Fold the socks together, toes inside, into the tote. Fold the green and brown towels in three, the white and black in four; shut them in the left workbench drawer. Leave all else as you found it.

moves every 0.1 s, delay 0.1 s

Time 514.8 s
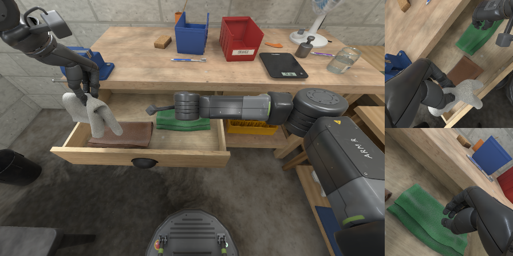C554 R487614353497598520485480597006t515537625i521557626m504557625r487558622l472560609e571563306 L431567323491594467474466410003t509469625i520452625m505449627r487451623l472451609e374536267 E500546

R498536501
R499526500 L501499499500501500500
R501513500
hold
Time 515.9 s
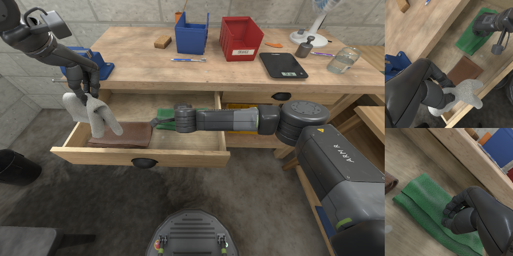C554 R486627354497598520485480597006t515537625i521557626m504557625r487558622l472560609e569571304 L431567323491594467473466410003t509469625i520452625m505449627r487451623l472451609e374536267 E500546

hold
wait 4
R501500499
R501501499
R501502499
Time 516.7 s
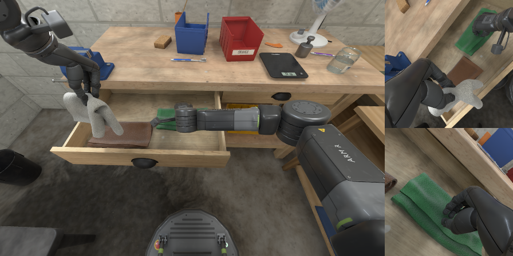C554 R487627354497598520485480597006t515537625i521557626m504557625r487558622l472560609e569571304 L432567323491594467473466410003t509469625i520452625m505449627r487451623l472451609e374536267 E500546

R501502499
hold
R501501499
hold
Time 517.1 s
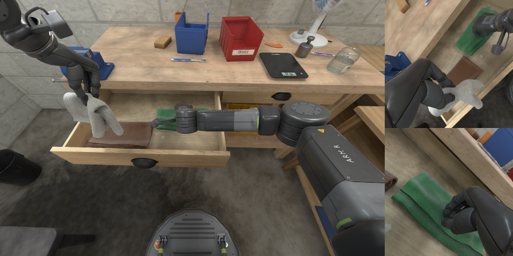C554 R487628354497598520485480597006t515537625i521557626m504557625r487558622l472560609e569571304 L432567323491594467473466410003t509469625i520452625m505449627r487451623l472451609e374536267 E500546

hold
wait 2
R500500500
R500501500
R501502499
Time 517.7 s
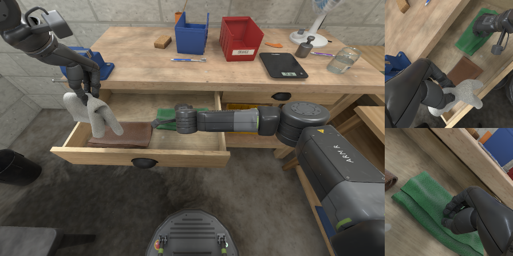C554 R487629354497598520485480597006t515537625i521557626m504557625r487558622l472560609e569572304 L432567323491594467473466410003t509469625i520452625m505449627r487451623l472451609e374536267 E500546

R501501499
R501501499
hold
R501500499
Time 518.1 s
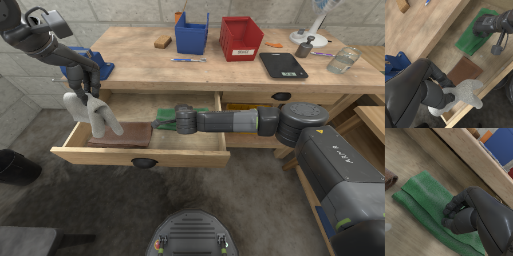C554 R487630354497598520485480597006t515537625i521557626m504557625r487558622l472560609e569572304 L432567323491594467473466410003t509469625i520452625m505449627r487451623l472451609e374536267 E500546

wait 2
R501500500t499499499
R501500503
R501501506
R501501507
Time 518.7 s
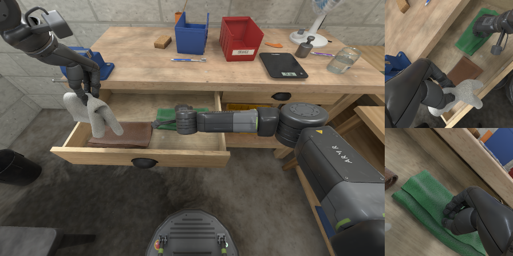C554 R487630354497598520485480597006t515536624i521557626m504557625r487558622l472560609e569572304 L432567323491594467473466410003t509469625i520452625m505449627r487451623l472451609e374536267 E500546

R501501507
R501501507
R501500508
R501500508t500500501
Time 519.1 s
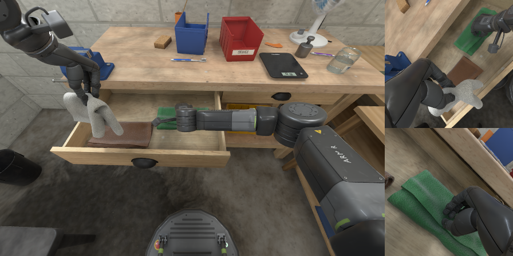C554 R487631357497598520485480597006t515536624i521557626m504557625r487558622l472560609e568572304 L432567323491594467473466410003t509469625i520452625m505449627r487451623l472451609e374536267 E500546

R501500507
hold
hold
hold
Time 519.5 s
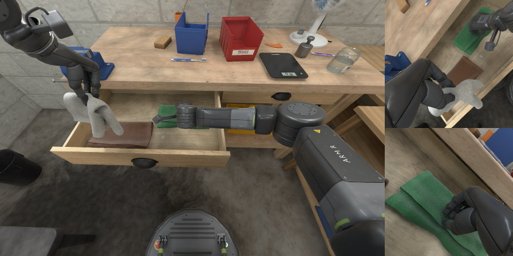C554 R487631360497598520485480597006t515536624i521557626m504557625r487558622l472560609e567572304 L432567323491594467473466410003t509469625i520452625m505449627r487451623l472451609e374536267 E500546

Rt501500500
R501501500
R501501503
R501501505
R501501506
R501501507
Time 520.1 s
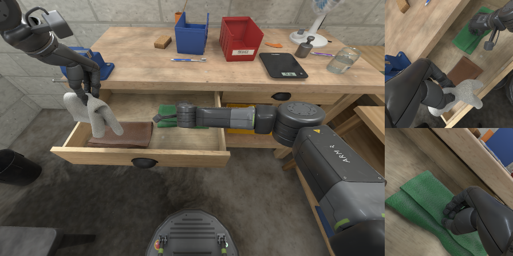C554 R487631361497598520485480597006t515536624i521557626m504557625r487558622l472560609e567572305 L432567323491594467473466410003t509469625i520452625m505449627r487451623l472451609e374536267 E500546

R501501507
R501501507
R501502506t499500500m500501500
R501501505
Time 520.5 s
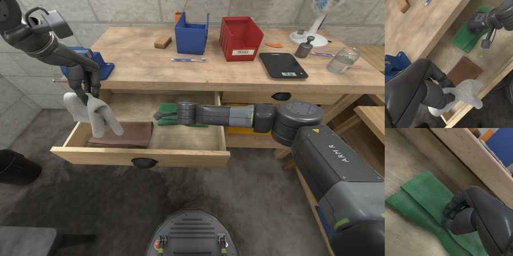C554 R487631364497598520485480597006t516537624i521557626m504557625r487558622l472560609e566572305 L432567323491594467473466410003t509469625i520452625m505449627r487451623l472451609e374536267 E500546

R502501503t499499500
hold
hold
hold
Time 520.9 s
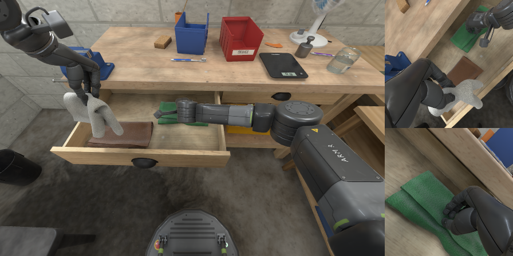C554 R487631366497598520485480597006t515536624i521557626m504557625r487558622l472560609e566571305 L432567323491594467473466410003t509469625i520452625m505449627r487451623l472451609e374536267 E500546

R501501501
R501502504m500501501
R501502506
R502501508 L501499500
R502501509
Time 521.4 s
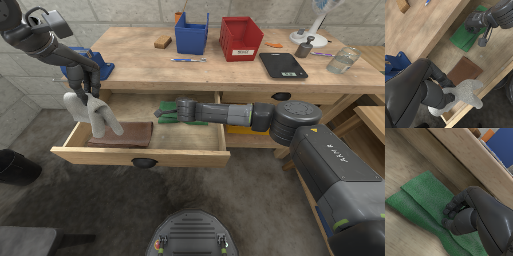C554 R487631367497598520485480597006t515536624i521557626m504558626r487558622l472560609e565571305 L432567324491594467473466410003t509469625i520452625m505449627r487451623l472451609e374536267 E500546

R502501509
R501502509
R501501508
R501501508
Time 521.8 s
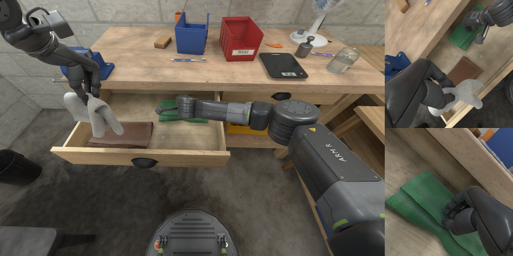C554 R487631371497598520485480597006t515536624i521557626m504558626r487558622l472560609e564571305 L432567324491594467473466410003t509469625i520452625m505449627r487451623l472451609e374536267 E500546

Rt500499501i501500499
hold
hold
hold
R501498499m500500499
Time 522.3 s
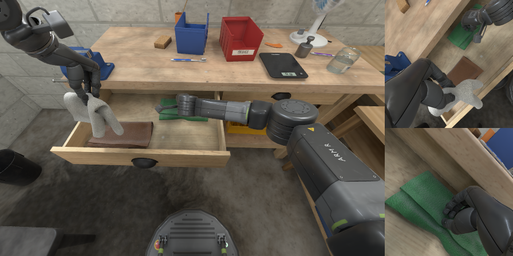C554 R487631373497598520485480597006t515536625i522557625m504558626r487558622l472560609e563571305 L432567324491594467473466410003t509469625i520452625m505449627r487451623l472451609e374536267 E500546

R502497500i499500501
R502497500t500499500
hold
Rm500500501
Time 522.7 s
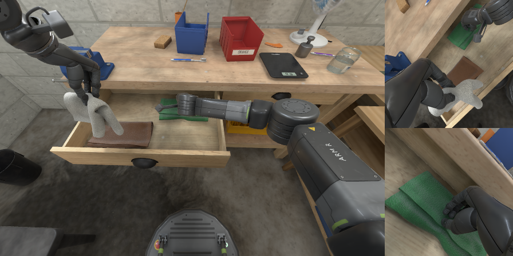C554 R487630373497598520485480597007t515536625i521558626m504557625r487558622l472560609e563570305 L432567324491594467473466410003t509469625i520452625m505449627r487451623l472451609e374536267 E500546

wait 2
R501499496
R501499494
R501499492
R500500492t500499500
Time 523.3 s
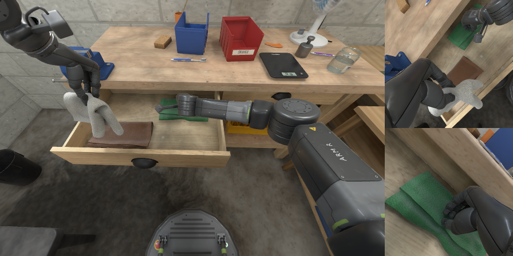C554 R487630372497598520485480597006t515536625i521557626m504557626r487558622l472560609e564570305 L432567323491594467473466410003t509469625i520452625m505449627r487451623l472451609e374536267 E500546

R500500492
R500499493
R501499495t500499500
hold
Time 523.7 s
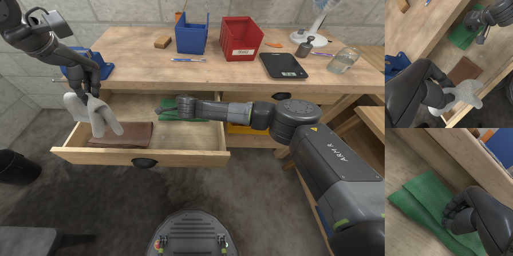C554 R487630369497598520485479597006t515537624i521557626m504557626r487558622l472560609e564571305 L432567323491594467473466410003t509469625i520452625m505449627r487451623l472451609e374536267 E500546

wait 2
Rt499498500
R501498499t499495500i500503500m500503500r500503500l500503500
R501491498t499488500i500508500m500508500r500508500l500508500
R501483496t500483500i500511500m500511500r500512500l501509500
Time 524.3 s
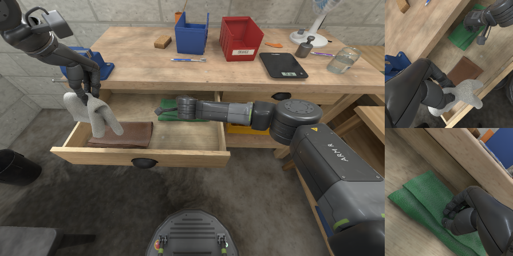C554 R487630369497598520485480597006t515536624i521558626m504558626r487558622l472560609e565571305 L432567323491594467473466410003t509469625i520452625m505449627r487451623l472451609e374536267 E500546

R501473494t500483500i500509500m500509500l500509500
R502469492499499500500t500494500
R506467489498499499500t500502501l500503500
R511469485496499499500
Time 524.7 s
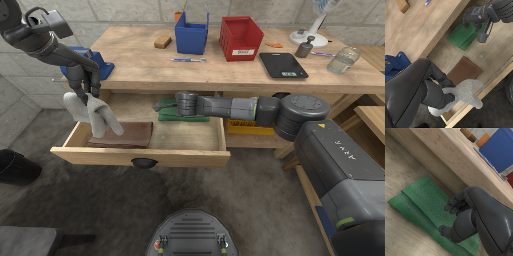C554 R487622367497598520485480597034t515519624i521569626m504569626r487570622l472571609e567566306 L432567323491594467473466410003t509469625i520452625m505449627r487451623l472451609e374536267 E500546

R516470481496499499500
R519471479496498500500t500502500
R520473478496498499500
R521474478495498499500
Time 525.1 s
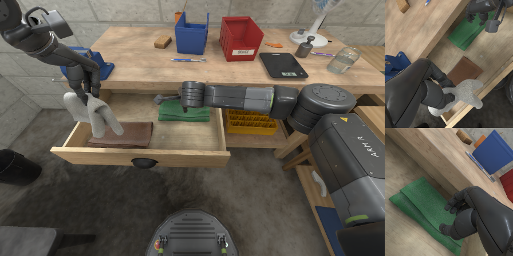C554 R492611360498599516483484597030t515524625i521569626m504569626r487570622l473572609e574559305 L432567323491594467473466410003t509469625i520452625m505449627r487451623l472451609e374536267 E500546

R520476479495499499500
R521477480495499499500
R522478480495498499500
R523478480495498499500
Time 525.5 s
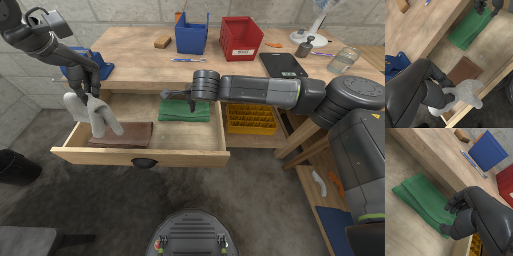C554 R500602352499600509481490598030t515524625i521569626m504569626r487570622l473572609e583553303 L432567323491594467473466410003t509469625i520452625m505449627r487451623l472451609e374536267 E500546

R525479480495498499500
R524481480495499499500
R520484484496499499500
R515489488497499499500
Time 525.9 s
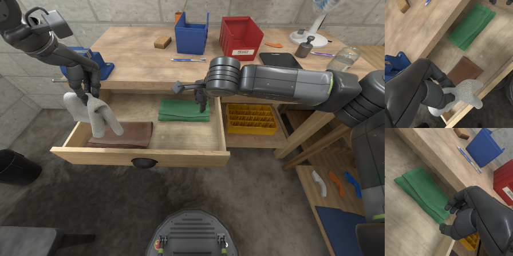C554 R509594344500600503479497598030t515524625i521569626m504569626r487570622l473572609e592548300 L432567324491594467473466410003t509469625i520452625m505449627r487451623l472451609e374536267 E500546

R509494493
hold
hold
hold
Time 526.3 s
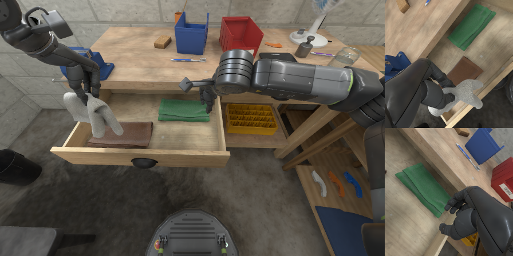C554 R513592341500600501478500597030t515524625i521569626m504569626r487570622l473572609e596547298 L432567324491594467473466410003t509469625i520452625m505449627r487451623l472451609e374536267 E500546

hold
hold
R500499499
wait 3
R510495498 L510499500500499500500
R520490496 L519499501500498500500
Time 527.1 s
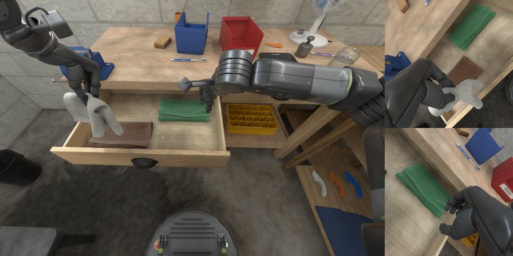C554 R512592341500600501478500598030t515524625i521569626m504569626r487570622l473572609e595547298 L432567324491594467473466410003t509469625i520452625m505449627r487451623l472451609e374536267 E500546

R532484494500499501500 L531499502500497501500
R540482492 L538499503500496501500
R543481492 L542500503500496501500
R543480491500499500500 L542501504500496500500
